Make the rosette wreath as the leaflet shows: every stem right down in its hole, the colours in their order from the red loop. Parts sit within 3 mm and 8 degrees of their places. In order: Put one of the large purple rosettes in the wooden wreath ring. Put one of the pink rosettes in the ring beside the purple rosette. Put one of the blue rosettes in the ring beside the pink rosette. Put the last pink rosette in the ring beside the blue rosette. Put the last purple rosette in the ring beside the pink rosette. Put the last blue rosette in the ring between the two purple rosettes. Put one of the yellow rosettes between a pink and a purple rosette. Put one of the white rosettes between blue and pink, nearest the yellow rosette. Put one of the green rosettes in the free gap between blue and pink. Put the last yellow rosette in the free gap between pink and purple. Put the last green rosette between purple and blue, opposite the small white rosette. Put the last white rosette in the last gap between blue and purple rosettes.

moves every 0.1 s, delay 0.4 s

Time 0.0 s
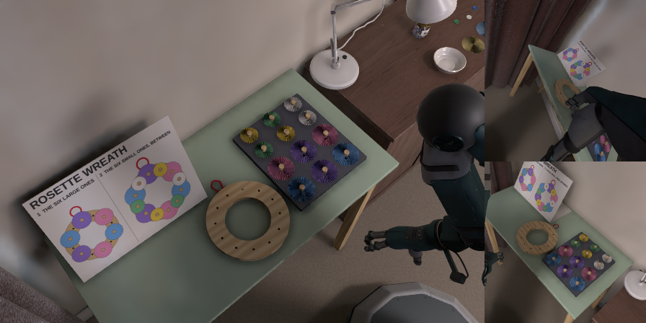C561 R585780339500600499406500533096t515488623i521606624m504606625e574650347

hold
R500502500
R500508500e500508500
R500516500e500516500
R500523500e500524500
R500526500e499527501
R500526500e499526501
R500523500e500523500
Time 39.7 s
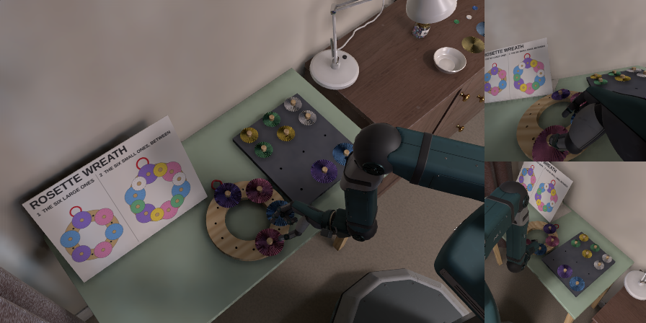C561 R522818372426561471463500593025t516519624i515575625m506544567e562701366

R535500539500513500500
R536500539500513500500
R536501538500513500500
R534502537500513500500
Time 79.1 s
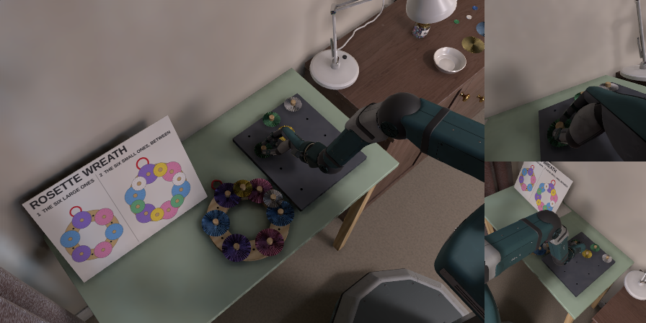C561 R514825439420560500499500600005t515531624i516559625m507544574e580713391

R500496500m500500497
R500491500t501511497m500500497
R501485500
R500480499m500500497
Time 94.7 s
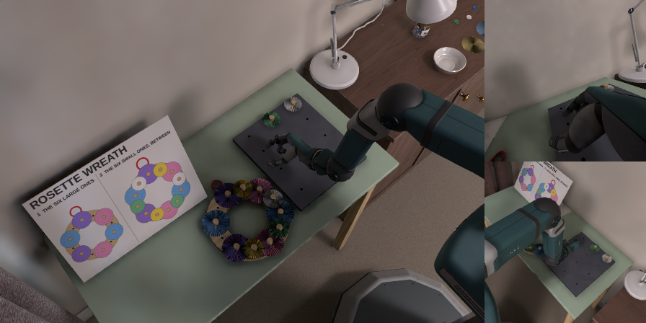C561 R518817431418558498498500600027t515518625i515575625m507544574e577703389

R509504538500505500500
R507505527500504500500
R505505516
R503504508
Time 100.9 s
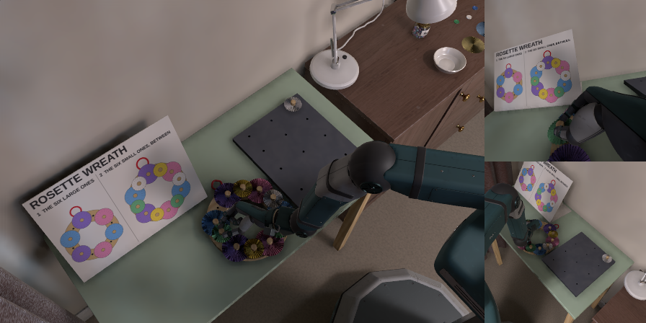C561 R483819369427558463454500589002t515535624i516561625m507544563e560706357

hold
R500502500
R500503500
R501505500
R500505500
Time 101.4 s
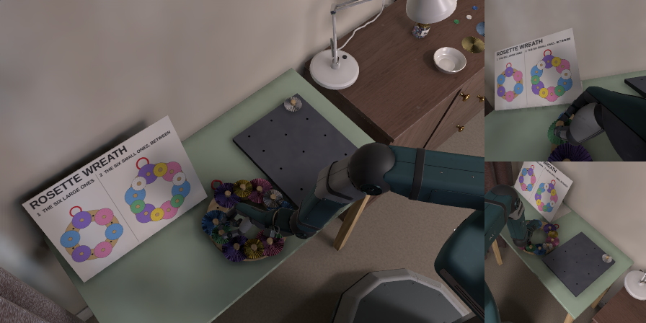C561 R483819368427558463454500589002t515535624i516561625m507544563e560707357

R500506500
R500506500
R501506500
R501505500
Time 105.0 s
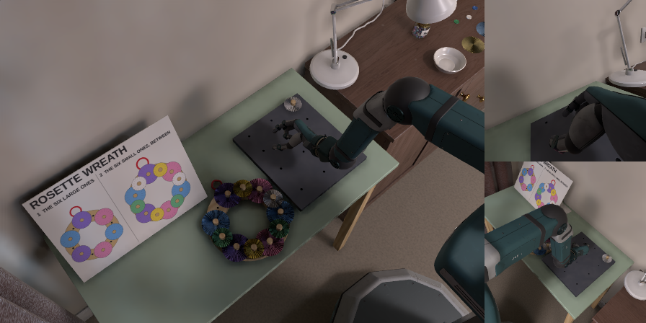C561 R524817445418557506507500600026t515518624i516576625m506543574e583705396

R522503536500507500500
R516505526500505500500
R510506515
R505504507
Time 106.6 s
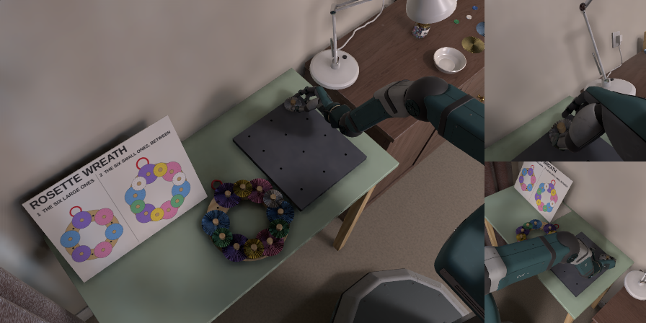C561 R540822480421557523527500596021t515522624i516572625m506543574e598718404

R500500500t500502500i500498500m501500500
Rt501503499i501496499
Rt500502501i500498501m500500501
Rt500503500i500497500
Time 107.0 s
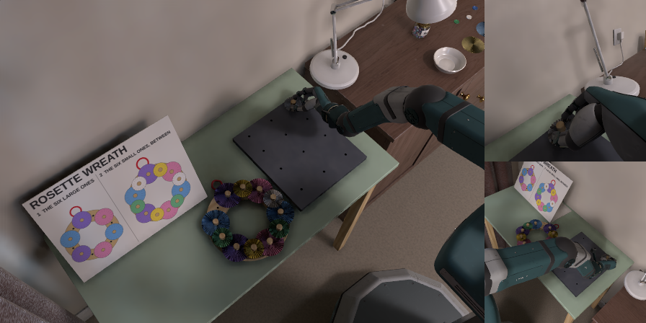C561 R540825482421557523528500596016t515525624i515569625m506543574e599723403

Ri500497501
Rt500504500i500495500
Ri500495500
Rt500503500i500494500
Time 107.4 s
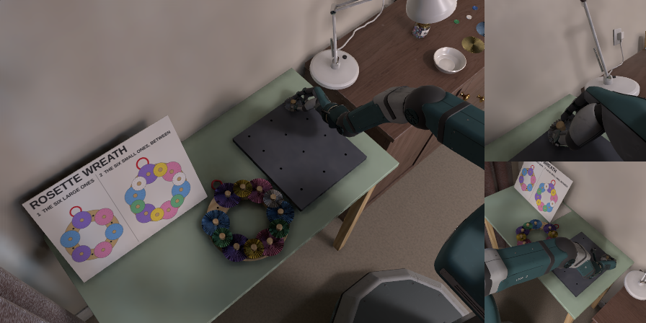C561 R540825482421557523528500596012t515528624i516566625m507543574e599723403

Rt500504500i501494500
Rt500502499i500497499
Rt500507498i501494497m500500498
Rt501511496i502490495m500500497
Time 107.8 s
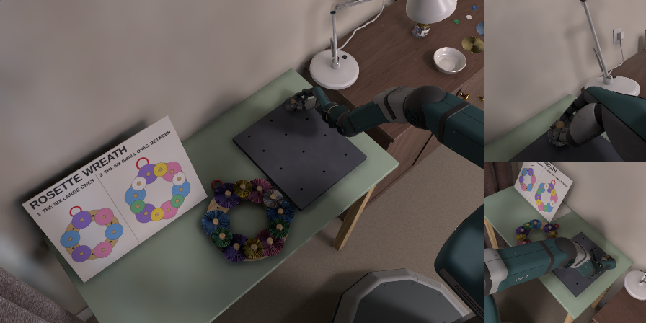C561 R540825482421557523528500596006t515531624i516562626m506543574e599723403

Rt501512496i502490496
Ri502490497m500500497
Rt501511497m500500497
R500496500i501489497m500500497
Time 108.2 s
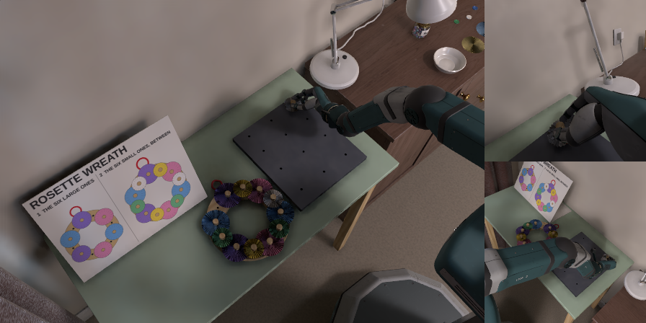C561 R540825482421557523528500596005t515532624i516559626m506543574e599723403

R500491500m500500497
R500484500
R500480499m500500497
R497478496
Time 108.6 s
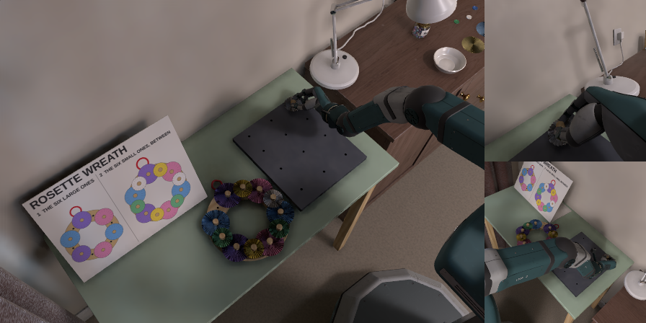C561 R540825482421557523528500596003t516533624i516559625m506544570e599723403

R493479490500498500500
R486483480500496500500m500500497
R480488471500495500500
R474494463500493500500
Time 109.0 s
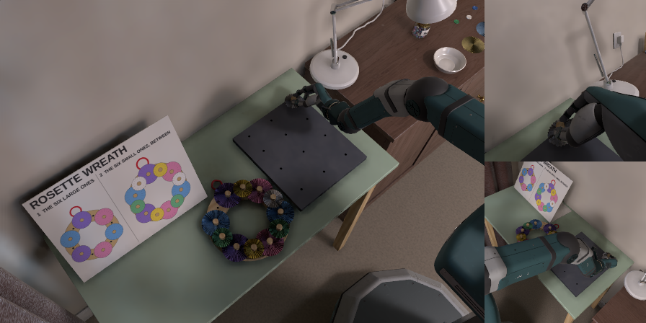C561 R540819482421557523528500596003t515533624i516559625m506544567e598716405

R470498457500492500500m500501498
R468500454500491500500
R468500453500491500500
R467499454500491500500
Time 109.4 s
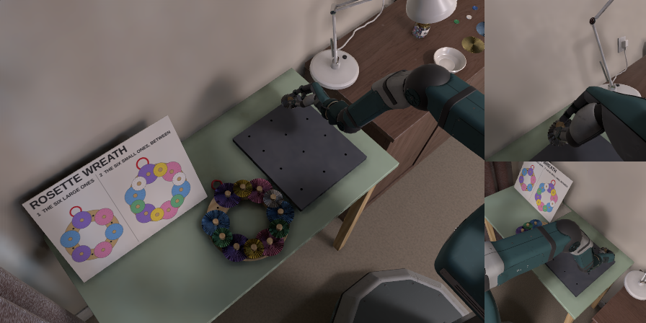C561 R535812475420557519523500597003t515533624i516559625m506544564e594706404

R468500454500491500500
R468500453500490500500
R468500453500490500500
R468500453500490500500
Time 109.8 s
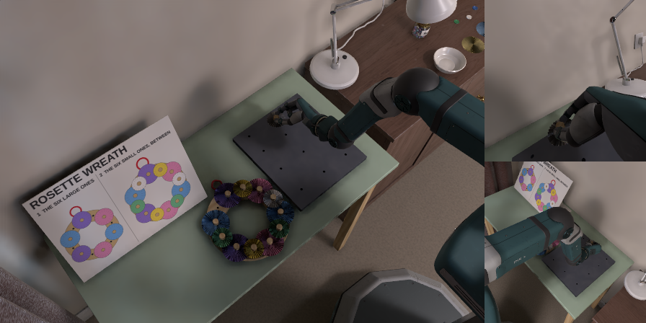C561 R523812456418557509511500599004t515533624i516559625m507545562e586703398

R468500453500490500500
R467500453500490501500
R468500453499490501500
R468501453499490500500
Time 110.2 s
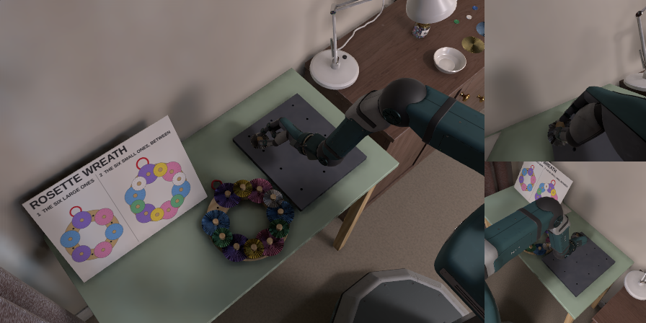C561 R510812437418557498497499600004t515533624i516559625m507545562e577701390

R469502454500490500500
R470506456500491500500
R472510459500492500500
R478512467500493500500
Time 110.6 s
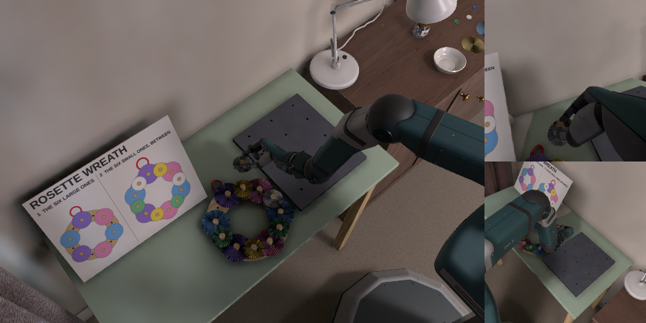C561 R497812417419556487484499599004t515533624i516559625m507545562e570702380

R485513476500495500500
R492511486
R496508493
R499504498
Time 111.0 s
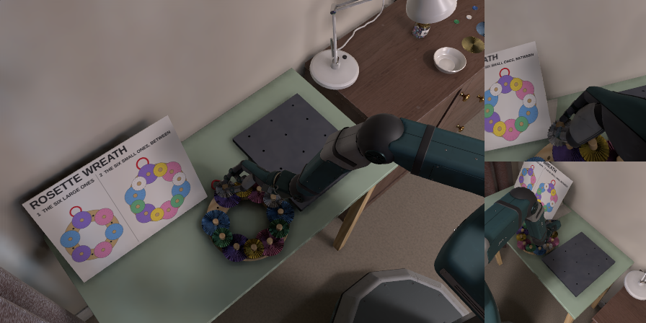C561 R484814399421557476471500596004t515533624i516559625m507545562e565705370

R500501500500500500500
hold
hold
hold
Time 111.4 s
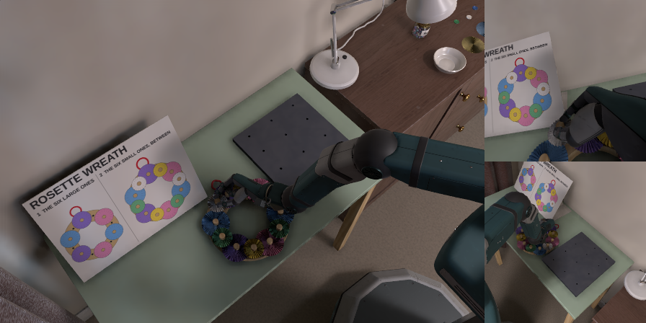C561 R480819392422557472466500594004t515533624i516559625m507545562e564711366

R500502500
R500504501
R500506501
R500506500
R500506500
R500505500
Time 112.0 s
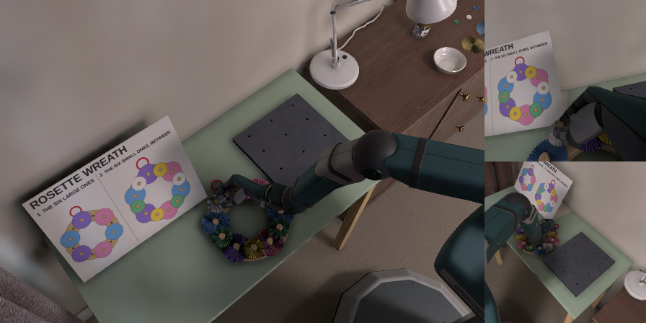C561 R480819392422557472466500594004t515533624i516559625m507545562e564711366

R501506500
R501506500
R500506500
R500505501
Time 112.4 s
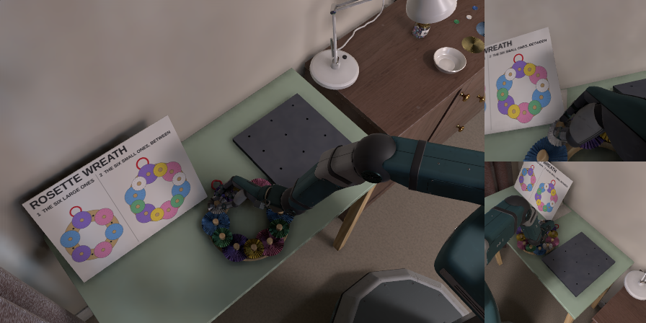C561 R479822392422557472466500594004t515533624i516559625m507545562e564714366

R500504501
hold
R501501500
hold
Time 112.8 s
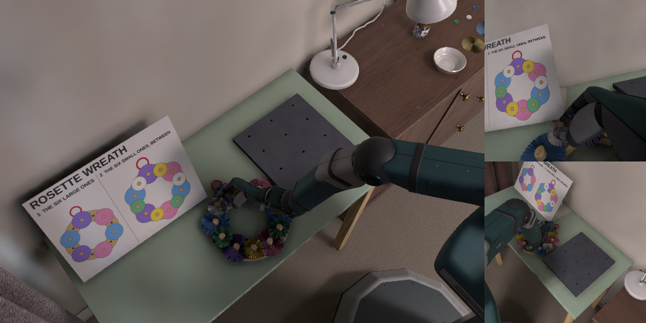C561 R480824392422557472466500594004t515533624i516559625m507545562e565717366

hold
R500500500t500505498i501495498
R500499500t499500500i500499500
R500496500t500498500i500502500
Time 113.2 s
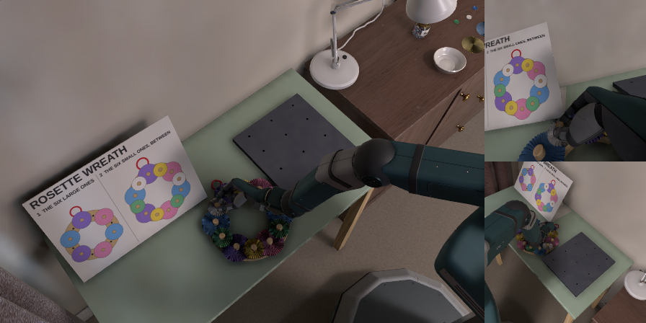C561 R480825392422557472466500594004t516533624i516559625m507545562e565718366

R501491500t500496500i499504500
R504484501t500490500i499512500m500500502
R509479502500501500500t500485500i500516500m500499507
R518474504500502500500t500490500i500512500m500499505
R527470505500503500500m500499508
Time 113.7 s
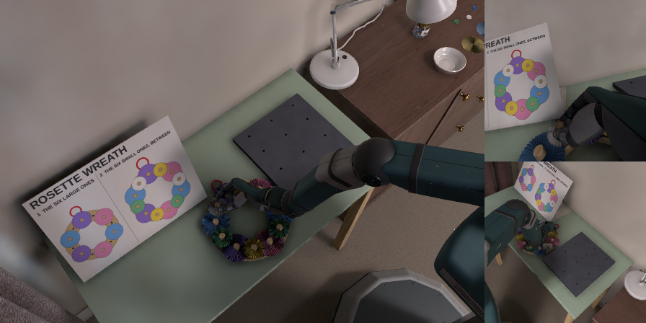C561 R480824392422557472466500594007t515531624i516561626m507545562e565717366

R535468506500504500500i500501500m500500506
R540468507500504500500
R543469508500505500500m500500503
R543471508500505500500
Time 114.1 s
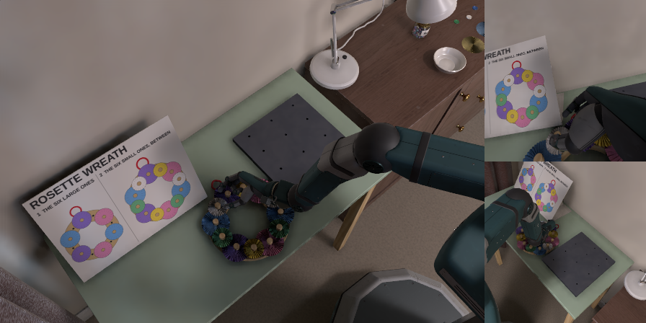C561 R485815393422557474468500595026t515519624i515575626m507544568e564707368

R543475508500505500500
R543480508500506500500
R543488508500506500500
R543495508500506500500
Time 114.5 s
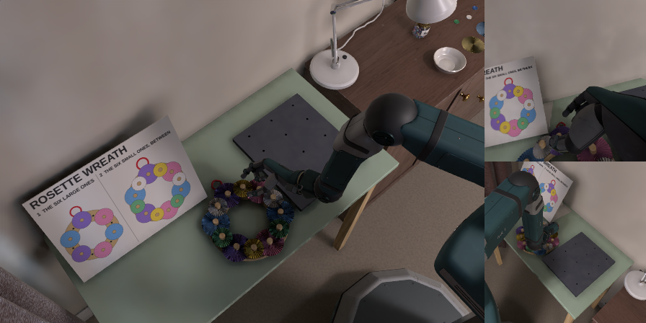C561 R503802397420557479475500597026t515518624i515576626m507543574e566689373

R541498508500507501500
R538500507500506501500
R530501506500505500500
R522500505500504500500
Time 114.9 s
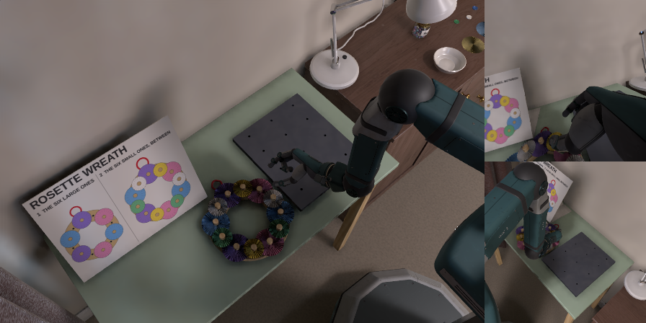C561 R521794401419557486483499599026t515518624i515576626m507543574e571679378

R512500503
R505500501500501500500
hold
hold
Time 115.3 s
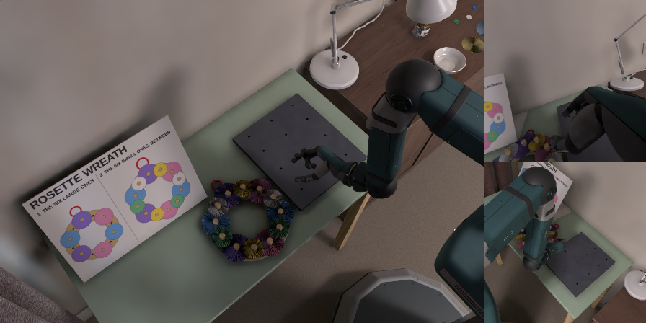C561 R535794404418557493491499600026t515518624i515576626m507543574e575679384

hold
hold
hold
hold
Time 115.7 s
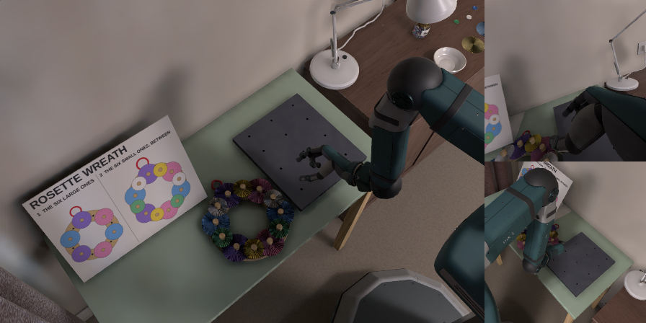C561 R537794404418557494492499600026t515518624i515576626m507543574e576680386

hold
hold
hold
hold
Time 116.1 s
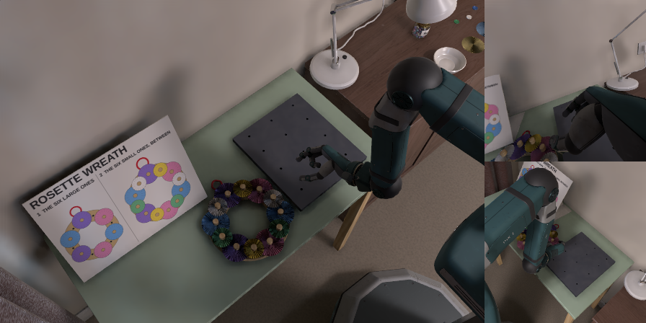C561 R537794404418557494492499600026t515518624i515576626m507543574e576680386

hold
hold
hold
hold
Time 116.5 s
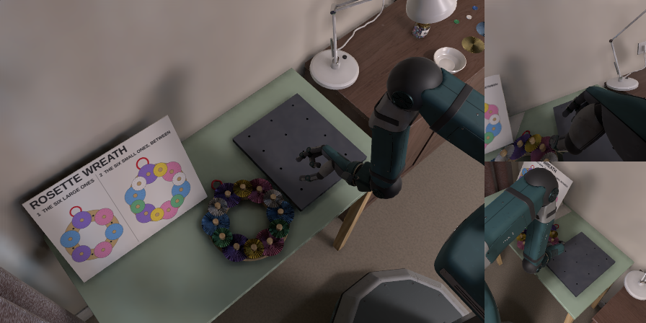C561 R537794404418557494492499600026t515518624i515576626m507543574e576680386

done
